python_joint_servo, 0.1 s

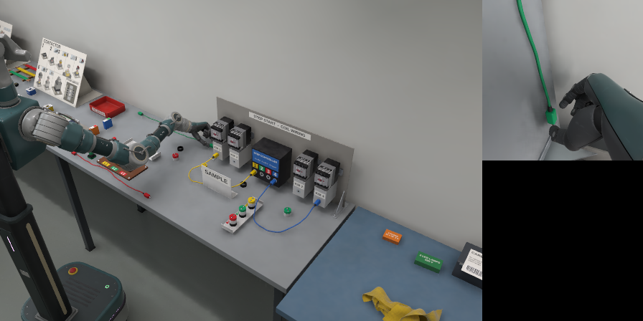R joints 41 25 -27 56 -11 -55 3, 710 -405 28, 3 -70 -71, 100 5 0, 19, tips 15 24 124, 15 71 125, 7 44 74, -10 40 66, -22 39 60. Torso joints 724. Base. Camera -797 -1333 1255, 71 36 -61, 44 -90 -2
arm.servo_j([0.714, 0.444, -0.466, 0.985, -0.185, -0.954, 0.053])
arm.gripper.move(0.019)
arm.move_thumb(0.015, 0.024, 0.124)
arm.move_index(0.015, 0.071, 0.125)
arm.move_middle(0.007, 0.044, 0.074)
arm.move_ring(-0.010, 0.040, 0.066)
arm.move_little(-0.022, 0.039, 0.060)
torso.move(0.724)
base.move(0.000, 0.000, 0.000)

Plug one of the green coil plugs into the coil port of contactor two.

arm.servo_j([0.723, 0.432, -0.470, 0.949, -0.211, -0.939, 0.076])
arm.move_thumb(0.015, 0.023, 0.124)
arm.move_middle(0.007, 0.044, 0.073)
